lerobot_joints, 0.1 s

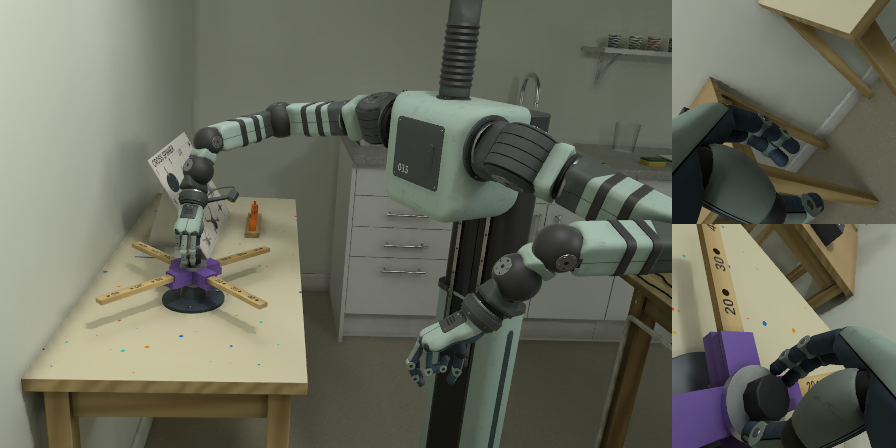R joints 67 69 103 92 51 -13 -124, 482 -310 106, 0 0 -100, 54 84 0, 41, tips 12 12 105, 20 66 106, 5 66 105, -9 33 55. L joints 121 117 49 139 54 14 -102, 302 319 117, -1 1 -100, -88 48 1, 34, tips 12 -16 104, 20 -63 106, 5 -63 105, -8 -34 56. Torso joints 795. Base. Camera 877 919 620, -50 -81 -31, -86 51 7
{"right_j1.pos": 67.1, "right_j2.pos": 68.9, "right_j3.pos": 102.6, "right_j4.pos": 92.0, "right_j5.pos": 50.8, "right_j6.pos": -13.4, "right_j7.pos": -124.3, "right_grip.pos": 51, "right_thumb_x.pos": 12.2, "right_thumb_y.pos": 12.2, "right_thumb_z.pos": 104.5, "right_index_x.pos": 20.3, "right_index_y.pos": 65.5, "right_index_z.pos": 105.5, "right_middle_x.pos": 5.2, "right_middle_y.pos": 65.8, "right_middle_z.pos": 104.9, "right_ring_x.pos": -8.6, "right_ring_y.pos": 33.3, "right_ring_z.pos": 54.5, "left_j1.pos": 120.7, "left_j2.pos": 116.9, "left_j3.pos": 48.9, "left_j4.pos": 138.8, "left_j5.pos": 54.0, "left_j6.pos": 14.2, "left_j7.pos": -102.5, "left_grip.pos": 43, "left_thumb_x.pos": 12.3, "left_thumb_y.pos": -15.8, "left_thumb_z.pos": 104.2, "left_index_x.pos": 20.2, "left_index_y.pos": -62.9, "left_index_z.pos": 105.8, "left_middle_x.pos": 4.8, "left_middle_y.pos": -62.8, "left_middle_z.pos": 105.5, "left_ring_x.pos": -8.0, "left_ring_y.pos": -33.8, "left_ring_z.pos": 55.6, "t1.pos": 794.5, "forward.pos": 0.0, "left.pos": 0.0, "turn_left.pos": 0.0}

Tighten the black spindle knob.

{"right_j1.pos": 73.1, "right_j2.pos": 60.7, "right_j3.pos": 99.1, "right_j4.pos": 77.7, "right_j5.pos": 64.1, "right_j6.pos": -25.9, "right_j7.pos": -149.0, "right_grip.pos": 51, "right_thumb_x.pos": 12.3, "right_thumb_y.pos": 11.6, "right_thumb_z.pos": 104.5, "right_index_x.pos": 20.3, "right_index_y.pos": 65.7, "right_index_z.pos": 105.5, "right_middle_x.pos": 5.2, "right_middle_y.pos": 65.9, "right_middle_z.pos": 104.9, "right_ring_x.pos": -8.6, "right_ring_y.pos": 33.3, "right_ring_z.pos": 55.0, "left_j1.pos": 120.7, "left_j2.pos": 117.0, "left_j3.pos": 48.5, "left_j4.pos": 138.7, "left_j5.pos": 53.8, "left_j6.pos": 14.4, "left_j7.pos": -102.8, "left_grip.pos": 44, "left_thumb_x.pos": 12.4, "left_thumb_y.pos": -15.6, "left_thumb_z.pos": 104.2, "left_index_x.pos": 20.2, "left_index_y.pos": -62.9, "left_index_z.pos": 105.8, "left_middle_x.pos": 4.7, "left_middle_y.pos": -62.8, "left_middle_z.pos": 105.4, "left_ring_x.pos": -8.1, "left_ring_y.pos": -33.8, "left_ring_z.pos": 54.9, "t1.pos": 796.0, "forward.pos": -0.1, "left.pos": 0.0, "turn_left.pos": 0.0}
